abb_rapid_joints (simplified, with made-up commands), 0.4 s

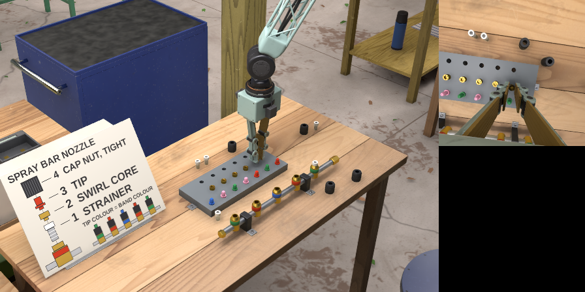R joints 0 54 100 0 26 44, 827 -6 64, 0 0 -100, -69 -72 0, 17. Torso joints 249. Base. Camera 890 1667 1248, 3 -82 -57, -100 -4 0
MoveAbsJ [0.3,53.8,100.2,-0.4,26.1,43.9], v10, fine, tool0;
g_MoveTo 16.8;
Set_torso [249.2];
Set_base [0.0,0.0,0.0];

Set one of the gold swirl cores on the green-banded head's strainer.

MoveAbsJ [-0.9,48.0,106.6,-0.4,25.7,45.1], v200, fine, tool0;
g_MoveTo 12.1;
Set_base [0.1,0.1,0.0];
